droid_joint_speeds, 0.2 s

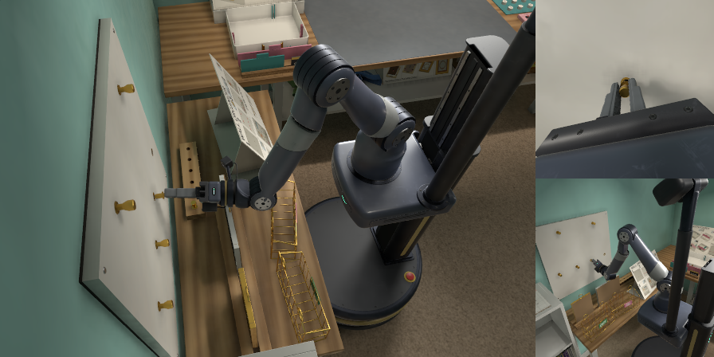R joints -19 47 102 30 -68 -134, 650 95 331, 99 -15 9, 0 -49 -87, 16. Torso joints 514. Base. Camera 525 661 1136, -12 -57 -81, -98 20 0

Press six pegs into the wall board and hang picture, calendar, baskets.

[0.04, 0.04, -0.13, -0.02, 0.08, -0.03, 1.00, 0.000, 0.000, 0.000, 0.00]
